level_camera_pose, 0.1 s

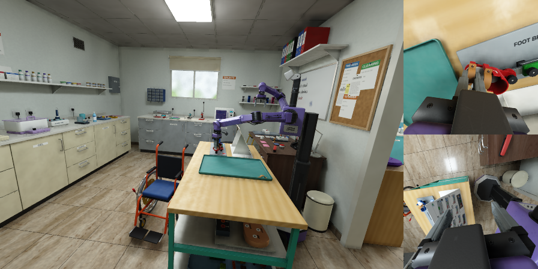R 656 63 1909, -1 100 0, 100 1 -7, 94. L 156 437 1493, -1 100 0, 57 0 82, 15. Base. Camera 523, 1 22 98, 100 -5 0
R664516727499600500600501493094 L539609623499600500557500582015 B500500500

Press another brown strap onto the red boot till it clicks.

R663516727500600500600500493094 L539609623500600500557500582000
